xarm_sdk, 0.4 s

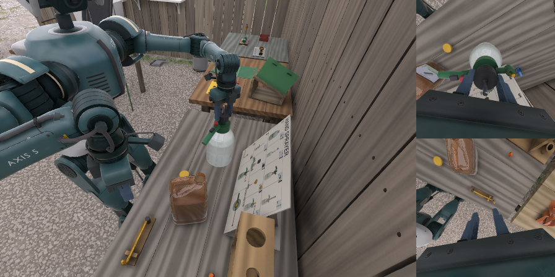R 360 -333 338, -1 0 -100, 64 -77 -1, 31. L 498 116 256, 0 0 -100, 66 75 0, 47. Base. Camera 594 -553 746, -16 72 -68, 97 25 3
right.set_servo_cartesian([360.4, -333.2, 338.0, -179.5, 0.3, 39.9])
right.set_gripper_position(239)
left.set_servo_cartesian([498.4, 115.6, 256.0, -179.8, -0.1, 138.6])
left.set_gripper_position(362)
base.move(0.0, 0.0, 0.0)

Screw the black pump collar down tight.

right.set_servo_cartesian([360.6, -333.3, 338.2, -179.5, 0.3, 39.9])
left.set_servo_cartesian([498.0, 116.8, 256.2, -180.1, -0.3, 152.9])
left.set_gripper_position(285)
base.move(0.0, 0.1, 0.0)
